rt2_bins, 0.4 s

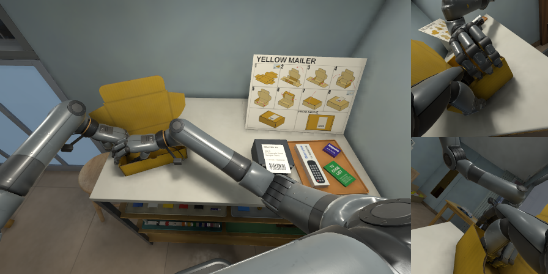R 525 142 62, 6 68 -73, 5 73 68, 34, tips 17 24 123, 26 74 125, 6 75 125, -15 73 121. L 597 164 23, 0 -1 -100, 7 100 -1, 5, tips 16 -35 123, 25 -59 123, 6 -55 125, -13 -54 120. Base. Head -17 50. Camera 121 -23 593, 62 -19 -77, -29 -96 0

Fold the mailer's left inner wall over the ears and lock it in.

0 128 124 117 128 129 128 196 127 128 129 128 124 128 128 124 128 129 127 127 128 128 127 128 128 128 255 128 128 128 129 127 128 128 127 129 128 128 128 128 128 128 128 128
